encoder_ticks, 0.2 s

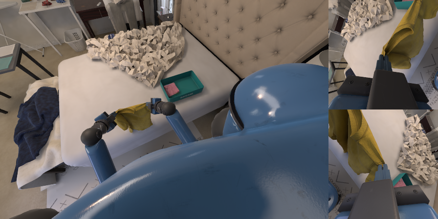R joints -10 -15 131 10 -66 -64, 481 -109 360, 72 28 -63, 69 -38 62, 2. L joints -6 -11 135 15 -76 -74, 486 114 397, 69 -33 -64, -72 -25 -65, 2. Torso joints 776. Base. Camera 86 -29 999, 42 -22 -88, -45 -89 0
1932,1878,3535,2157,1301,1317,2,1978,1927,3581,2223,1185,1205,2,776,0,0,2048

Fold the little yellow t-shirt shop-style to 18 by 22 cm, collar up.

1943,1916,3477,2167,1320,1303,5,1984,1966,3519,2228,1207,1194,1,776,0,0,2048
